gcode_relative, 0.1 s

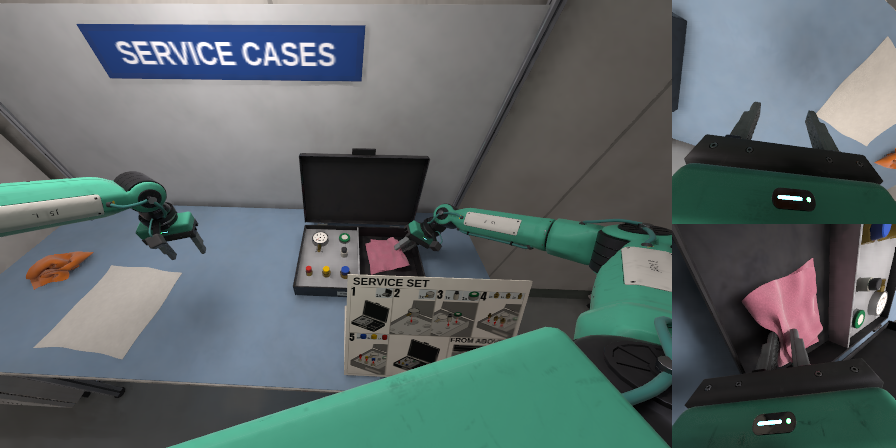R 579 -385 51, 16 55 -82, 23 78 58, 18. L 600 283 223, 1 0 -100, -3 100 0, 65. Base. Head -14 46. Camera 134 -21 722, 67 -17 -72, -25 -97 0

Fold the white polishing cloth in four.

T1 G91 G1 X-1.0 Y-4.7 Z9.8
